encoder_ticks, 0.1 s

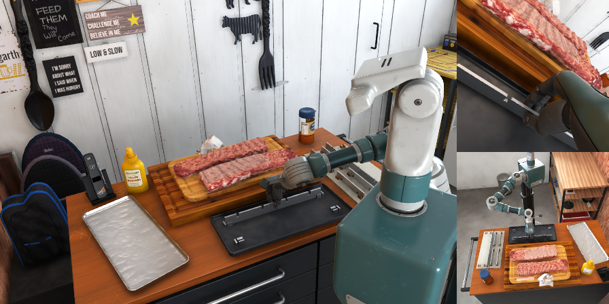R joints 69 68 -86 119 -148 74 -91, 525 -276 34, 8 -2 -100, 89 -44 9, 3, tips 15 37 125, 24 55 126, 6 55 126, -10 43 55, -22 42 50. Torso joints 774. Base. Camera -113 578 826, 61 -63 -48, -74 -67 -8
2830,2816,1065,3398,366,2892,1010,3,15,37,125,24,55,126,6,55,126,-10,43,55,-22,42,50,774,0,0,2048

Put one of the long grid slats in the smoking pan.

2829,2816,1064,3398,365,2892,1011,6,15,35,125,24,58,126,6,58,126,-10,44,55,-22,42,50,774,0,0,2048
